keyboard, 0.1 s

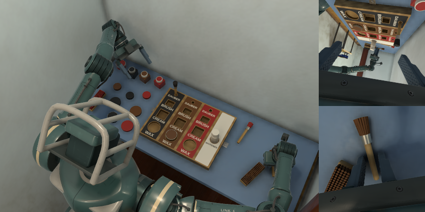R 378 1354 541, 2 99 12, 99 0 -12, 26. L -171 1169 936, 52 63 -58, 72 5 70, 110. Base. Camera 1369, -6 84 53, 100 7 0

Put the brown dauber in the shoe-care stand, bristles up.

R> w1 k1
